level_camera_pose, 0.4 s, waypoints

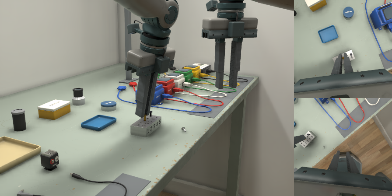R 206 203 827, 0 100 0, 97 0 23, 27. L -12 271 805, -15 98 16, 66 -2 75, 9. Camera 1041, 0 28 96, 100 0 0
R551551457500600500597500523027 L497568451485598516566498575009

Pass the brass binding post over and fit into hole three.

L497570451485598516566498575000
